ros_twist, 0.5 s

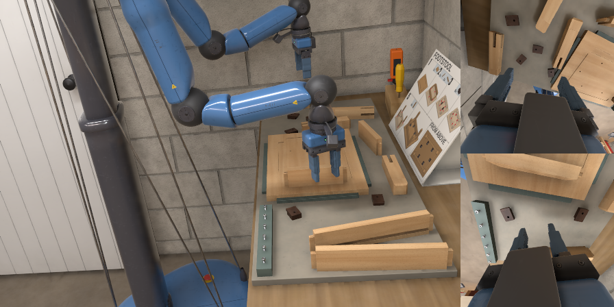R 463 -313 133, 0 0 -100, 99 16 1, 44. L 552 274 220, 0 0 -100, 0 -100 0, 94. Base. Camera 196 -1365 753, 3 90 -44, 99 -10 -13

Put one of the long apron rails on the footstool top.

right_twist: {linear: {x: 0.004, y: -0.096, z: -0.013}, angular: {x: 0.00, y: 0.01, z: -1.28}}
right_gripper: {position: 0.044}
left_twist: {linear: {x: 0.000, y: 0.000, z: 0.000}, angular: {x: 0.00, y: 0.00, z: 0.00}}
left_gripper: {position: 0.094}
cmd_vel: {linear: {x: 0.000, y: 0.000}, angular: {z: 0.000}}
